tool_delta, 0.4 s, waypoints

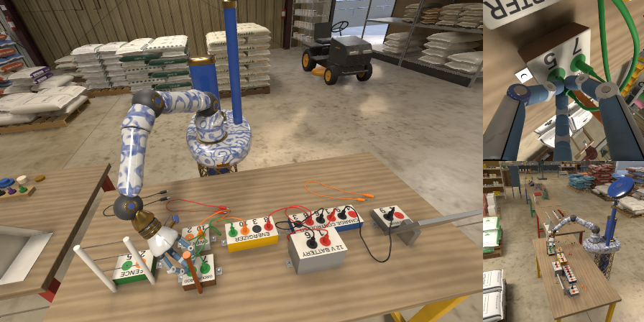R -205 643 343, 53 81 -25, 63 -57 -53, 7, tips 0 -8 144, 12 3 145, -13 5 146. Base. Camera 714, -3 60 80, 100 6 0

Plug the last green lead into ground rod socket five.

R500501499507498497506t500496500i503502500m497501500
